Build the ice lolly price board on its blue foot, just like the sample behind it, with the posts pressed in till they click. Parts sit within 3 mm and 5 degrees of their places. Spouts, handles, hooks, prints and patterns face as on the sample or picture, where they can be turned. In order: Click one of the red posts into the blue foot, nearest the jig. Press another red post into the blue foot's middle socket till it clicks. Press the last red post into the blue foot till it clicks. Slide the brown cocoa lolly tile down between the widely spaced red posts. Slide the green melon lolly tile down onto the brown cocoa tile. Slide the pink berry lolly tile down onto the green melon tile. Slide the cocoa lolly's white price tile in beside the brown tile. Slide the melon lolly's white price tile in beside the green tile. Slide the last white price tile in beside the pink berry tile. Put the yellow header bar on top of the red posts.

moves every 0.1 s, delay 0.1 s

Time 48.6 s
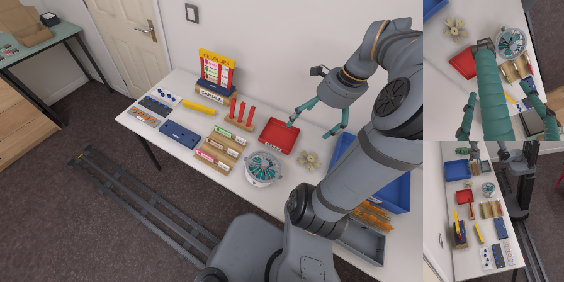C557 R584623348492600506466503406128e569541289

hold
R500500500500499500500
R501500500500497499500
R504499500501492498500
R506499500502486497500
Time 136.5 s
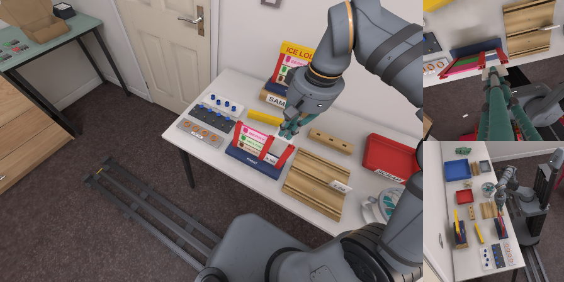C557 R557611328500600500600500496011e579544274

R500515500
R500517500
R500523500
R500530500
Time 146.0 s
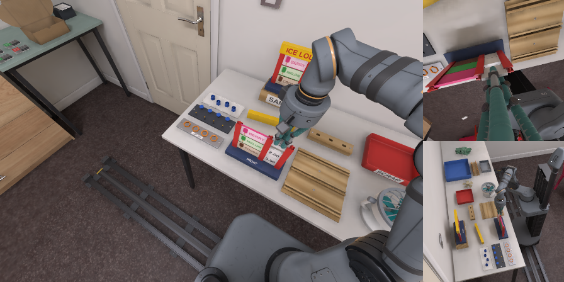C557 R557625328500600500600500496011e579546273

hold
R500501500
hold
hold
R500500500500499500510
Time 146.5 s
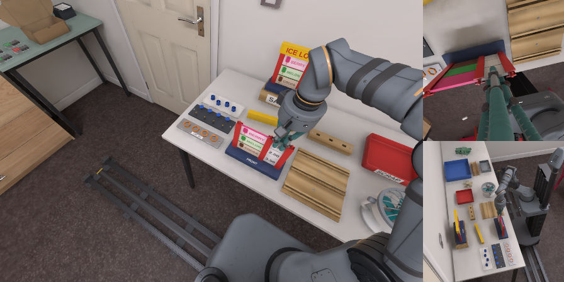C557 R557626328500600500600500496011e579546273

R500500500500499500507
R500500500500500500500
hold
R500499500
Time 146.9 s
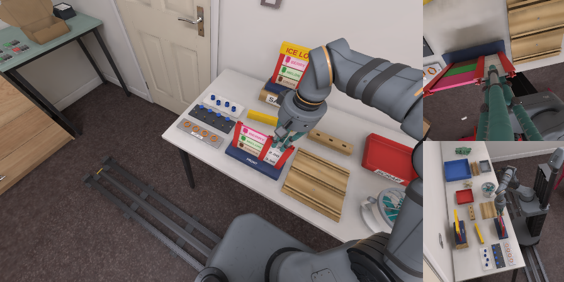C557 R557626328500600500600500497019e579546273

R500493499
R500485499500501500500
R499474500501505500500
R500466502501511499500
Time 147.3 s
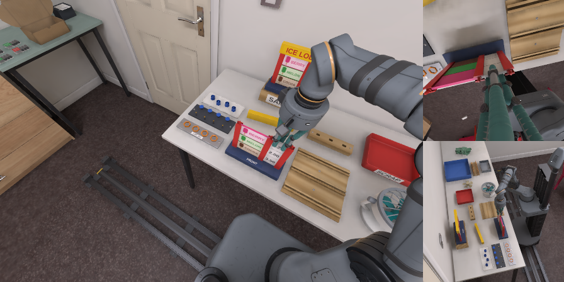C557 R557620328500600501600500494018e579545272

R501464507503522498500
R503468514505533498540
R506477523506539499540
R507486531506540499540
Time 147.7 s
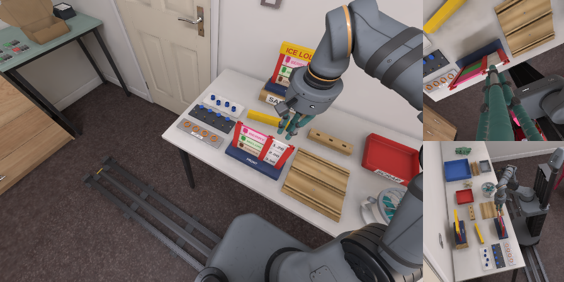C557 R558607332502600506592500460023e578544275

R508495537507540500500
R508501538508539500500e493513525
R509506536509539501500
R509511535510539502500
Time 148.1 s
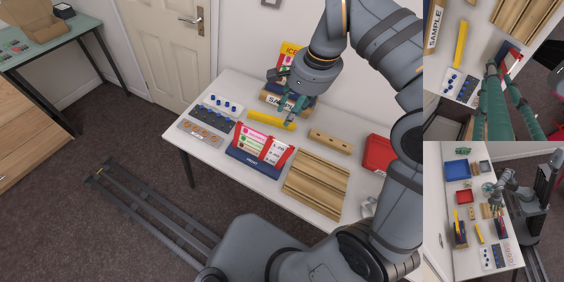C557 R561605347508599512554506416056e575548285

R508515535510538503500
R508519533510538504500
R507523530511538504500
R507526527512538505500
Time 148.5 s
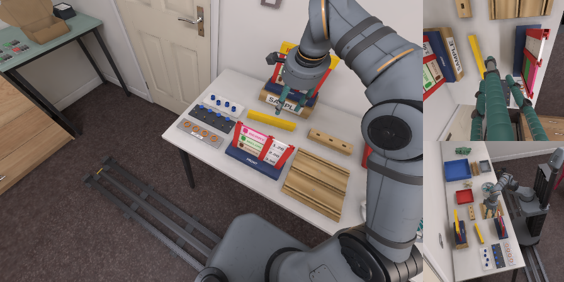C557 R564612361513597520499520402060e574555292

R506527526513538506500
R506528525513537507500e497523508
R505528526513537508500e497527509
R505528525513536508500
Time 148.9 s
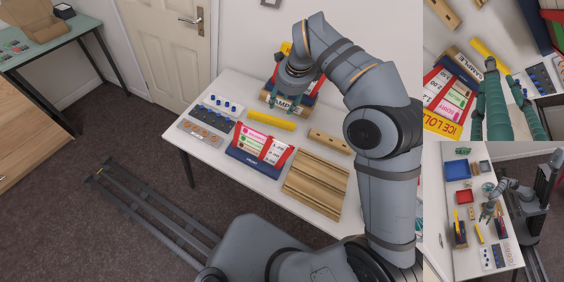C557 R567624372518594528446533423060e572564297

R506528525514536509500
R506529525514536510500
R505529523514534510500
R504530519511532511500
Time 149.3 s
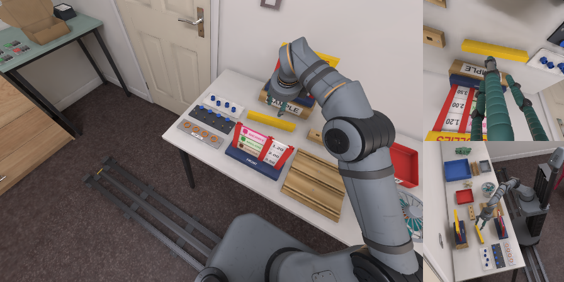C557 R569637383522591535411533469060e571577302

R502527511499520511500e503529525
R501523505485507513500
R499521502479500514500e511514549
R498517500480499513500e508511548
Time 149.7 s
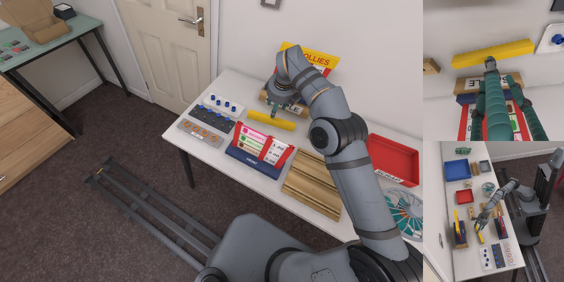C557 R570648387511598517401513490060e574585317

R497515497482500512500
R499509498489500507500
hold
hold
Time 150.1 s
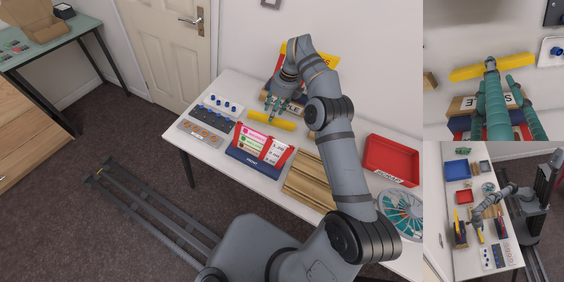C557 R569652386500600499401500488060e575587328

R502499500501501500500
R501500501
hold
R500502500
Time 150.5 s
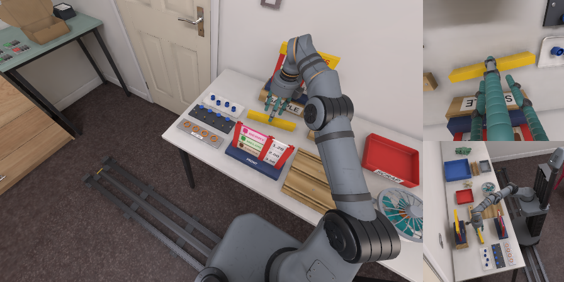C557 R569652386500600500401500489060e575587328

R501505500
R502506501500499500500
R501506501
R500505501
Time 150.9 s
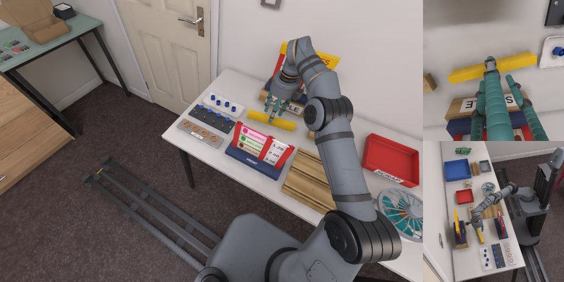C557 R570654386500600500401500488060e576588328

R501505501
R501505501
R501505500
R500505500
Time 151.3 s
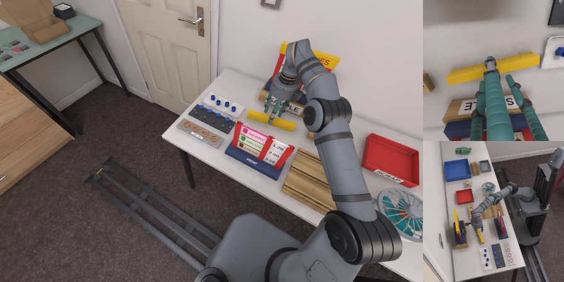C557 R570656387500600500401500488060e576590328

R501504500
R501504500
R501504500
R500504500
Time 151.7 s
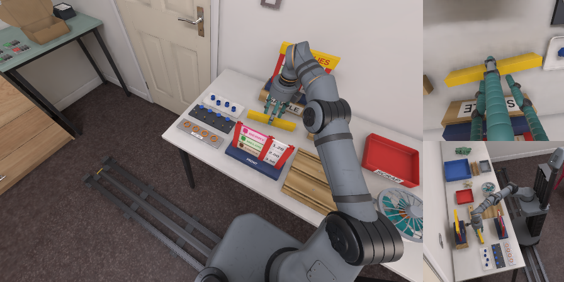C557 R570658387500600500401500488060e576591328

R500504499500500500460
R500504499
R500503500
R500502500
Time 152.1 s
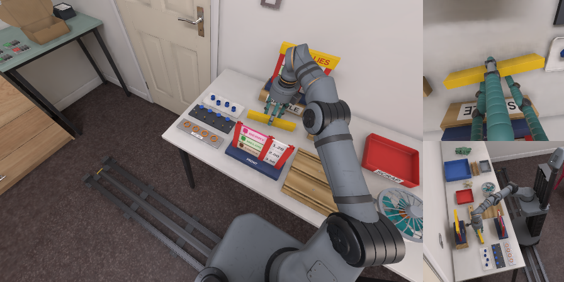C557 R570660387500600500401500488050e577592328

hold
hold
hold
hold
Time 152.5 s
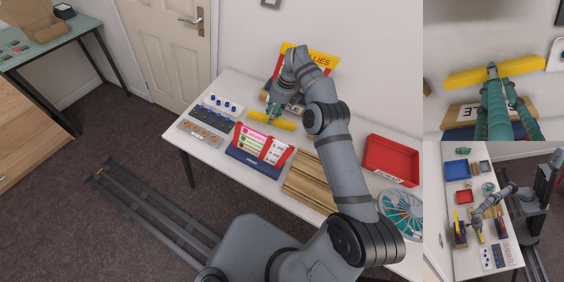C557 R570660387500600500401500488033e577592328

hold
R501493500
R500485500500498500500
R498474496500489500500
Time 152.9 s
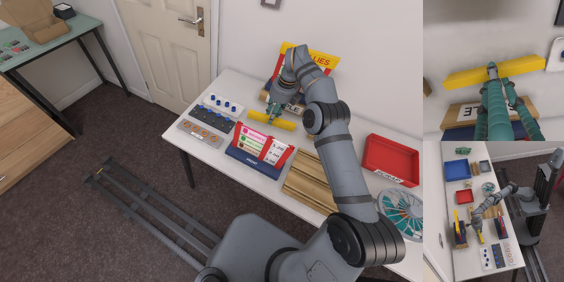C557 R571658386500600500401500488033e577590328

R495465492500478500500
R494460489500469500500
R493461487499464499500
R493461486499461499500
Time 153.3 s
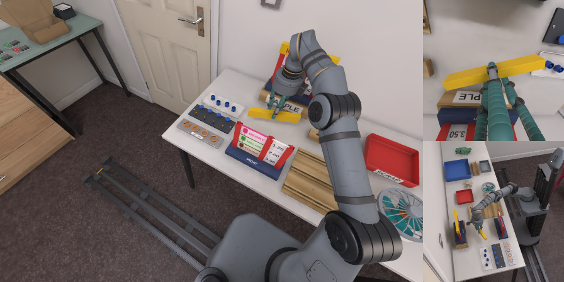C557 R568642382500600501415500447033e575577324

R492462486499460500500
R492462486499461500500
R492463485499461500500
R490465482499460500500
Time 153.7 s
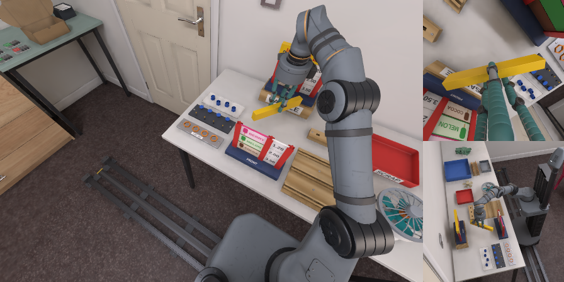C557 R565625376500600500458500409033e572565319

R488467478500460500500e494480483
R487473475500461500500
R486479472499461500500
R485485471499461500500
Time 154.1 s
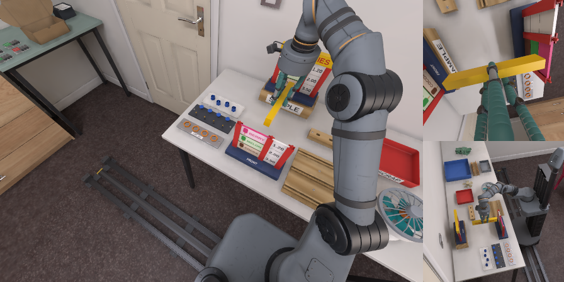C557 R560614368500600501509501400033e570556310

R484490470499460500500
R484495469499461500500
R484499469499461500500
R483500469499460500500
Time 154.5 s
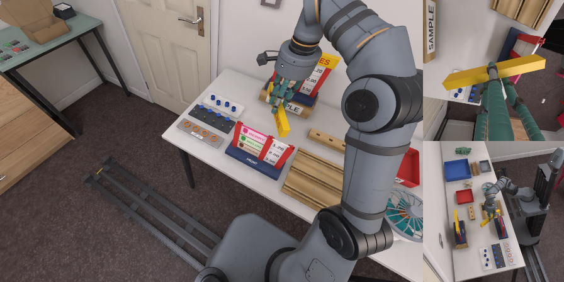C557 R554610355500600501563501422033e570549297

R483501469499461500500
R484501469499461500500
R485501470499462500500
R488500476499470500500
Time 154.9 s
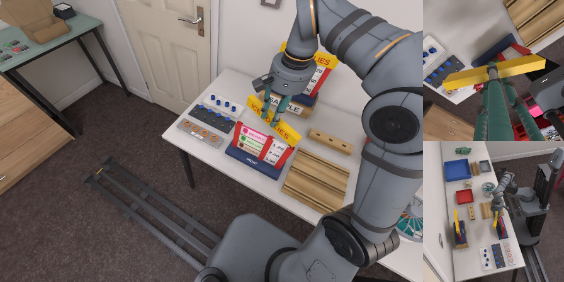C557 R546611340500600501597500477033e570545286

R491500483499479500500
R495501491499489500500
hold
hold
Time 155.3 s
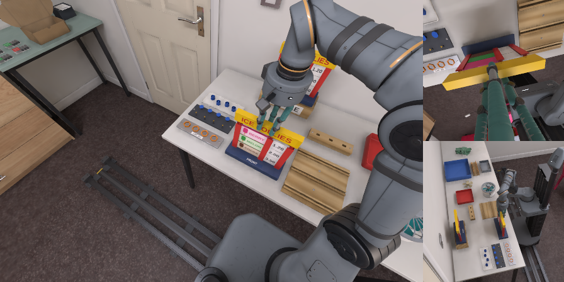C557 R543611335501600500600499497033e570544283

R500499501
hold
R501501500
R502504500
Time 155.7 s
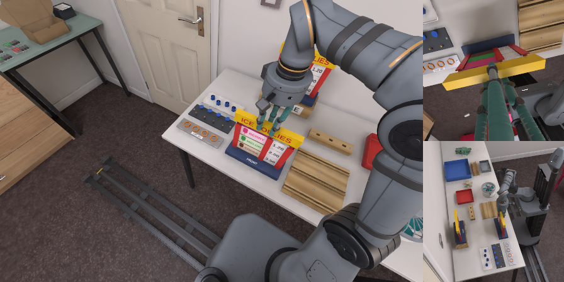C557 R544611335500600500600500497033e570544283

R501505500
R500504500
R500504500
R501505500
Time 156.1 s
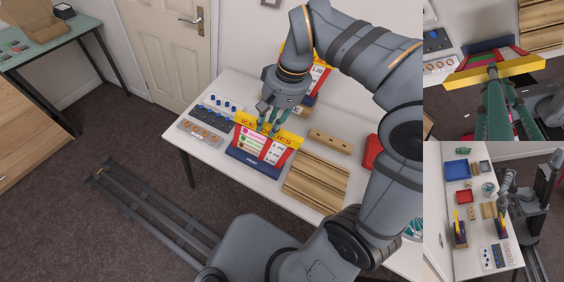C557 R544613335500600500600500497033e571544283

R501505500
R500505500
R499505500
R500504500
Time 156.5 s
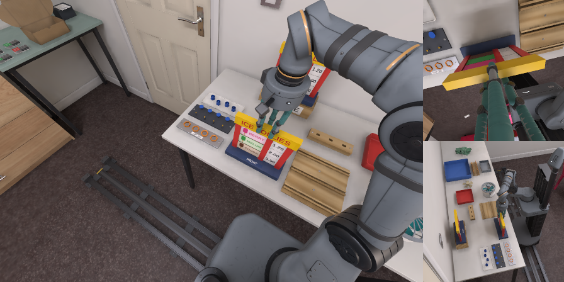C557 R544615335500600500600500497033e571544283

R500500500
R500499500
hold
hold
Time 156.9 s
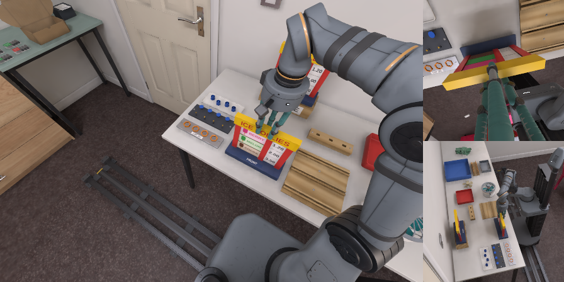C557 R544616335500600500600500497033e571544283

hold
hold
R500500500500500500523
hold
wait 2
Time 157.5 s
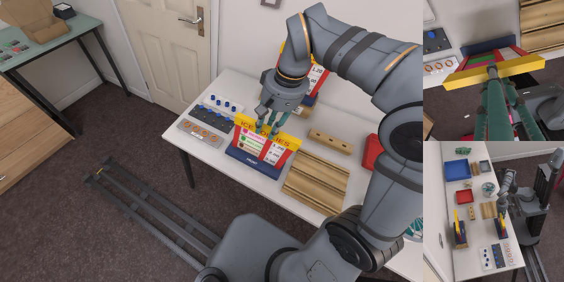C557 R544616335500600500600500497041e571544283

hold
hold
hold
R500496500
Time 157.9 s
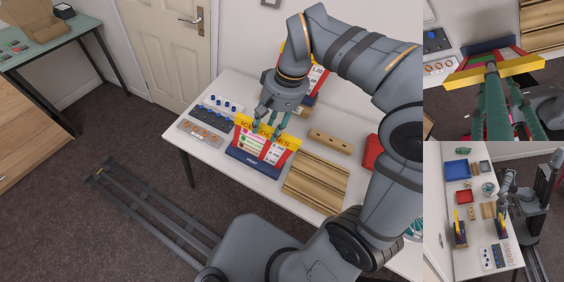C557 R544616335500600500600500497056e571544283

R500489500
R505480499502500499500
R514472497504500497514
R530475493507501496500
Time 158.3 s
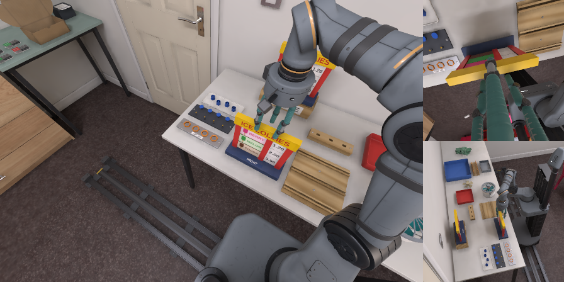C557 R547608335502600503600498497056e572543280

R544485489509500495500
R554493487510500493500
R556495487510500493500
R553495487510500493500
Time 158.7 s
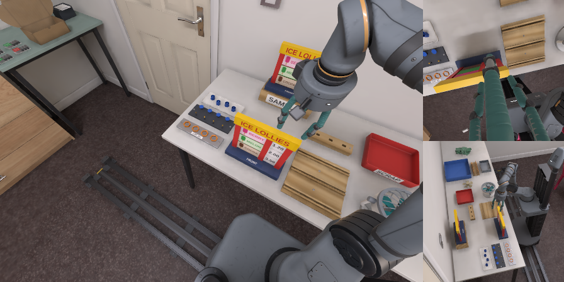C557 R568603330511598518599490496070e582539263

R550495488509501494500
R539496490507501495500
R526498494505500496500
R513499497
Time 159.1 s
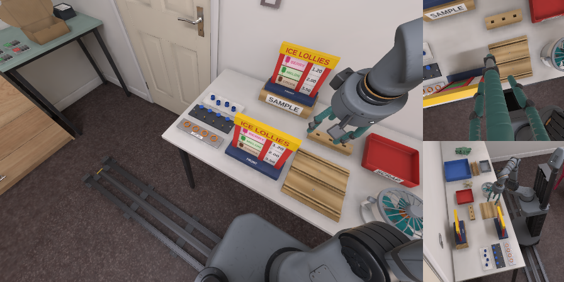C557 R585602326517594529598484494070e588539248

hold
hold
hold
hold
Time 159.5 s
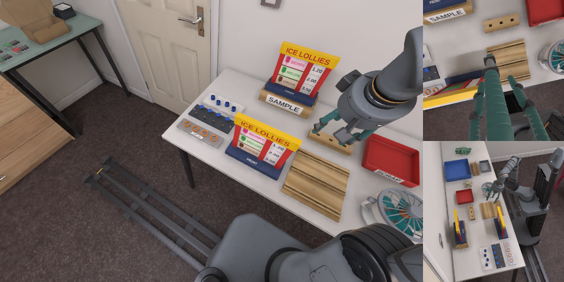C557 R586601325518594529598483494070e589539247

hold
hold
hold
hold
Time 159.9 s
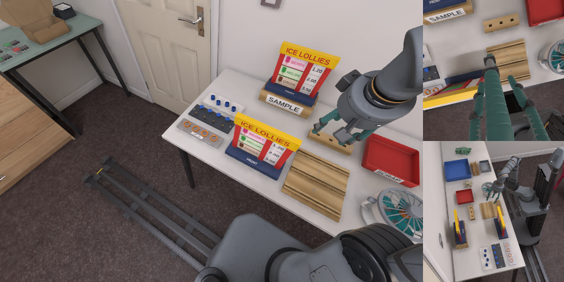C557 R586601325518594529598483494070e589539248

hold
hold
hold
hold
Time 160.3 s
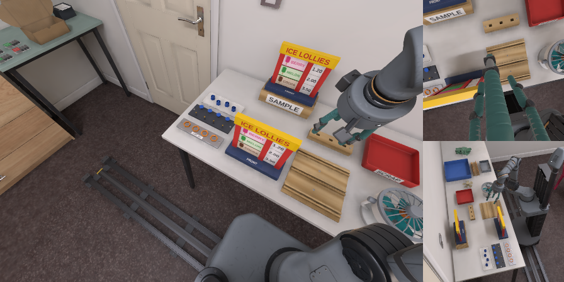C557 R586601325518594529598483494070e589539248

done
